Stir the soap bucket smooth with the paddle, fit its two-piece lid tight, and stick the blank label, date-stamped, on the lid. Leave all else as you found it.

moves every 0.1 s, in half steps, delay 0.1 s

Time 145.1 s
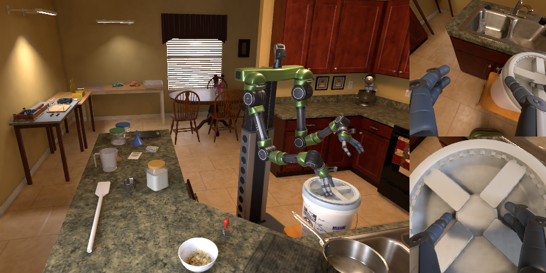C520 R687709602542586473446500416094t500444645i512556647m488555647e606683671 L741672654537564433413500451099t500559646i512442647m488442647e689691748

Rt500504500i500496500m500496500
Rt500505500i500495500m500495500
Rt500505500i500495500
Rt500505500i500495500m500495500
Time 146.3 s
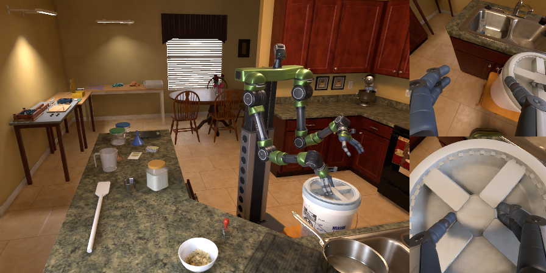C520 R687709602542586473446500416075t500452645i512544647m488546647e606683671 L741672653537564433413500451099t500559646i512442647m488442647e689691748

R498498502500502500500t500534493i500476497m500475497
R498498502500516500500t500534493i500474496m500473496
R498498502500534500500i500473496
R501498504500556500500
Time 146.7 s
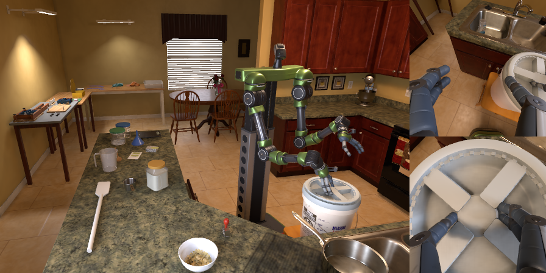C520 R688709602541586471442500418072t500455645i512544646m488545646e606683672 L741672653537564433413499451099t500559646i512442647m488442647e689691748

R501498506500574500500
R503500505500588500500
R503500505500594498500
R503500505500596498500
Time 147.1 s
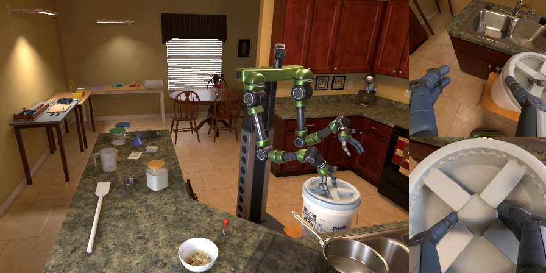C520 R688709603526587458415500447072t500455645i512544647m488545647e605686679 L741672654537564433413499451099t500559646i512442647m488442647e689691748

R505500505500596498500
R505500503500596498500
R505500503500596498500
R504500501500594498500
